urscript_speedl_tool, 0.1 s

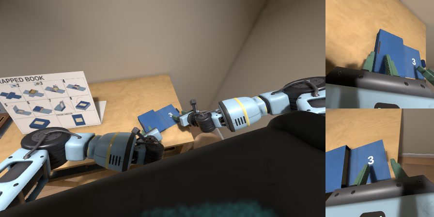R 96 548 374, -44 64 63, 86 9 51, 60. L -87 533 262, -26 61 75, 85 -23 47, 30. Base. Camera 572, 0 79 61, 100 0 0

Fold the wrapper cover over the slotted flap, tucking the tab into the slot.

speedl(in_tool([-0.016, -0.018, 0.016, 0.00, 0.00, 0.00]), a=5) # right
rq_move(115) # right
speedl(in_tool([0.000, 0.000, 0.000, 0.00, 0.00, 0.00]), a=5) # left
rq_move(186) # left
set_base([0.000, 0.000, 0.00])
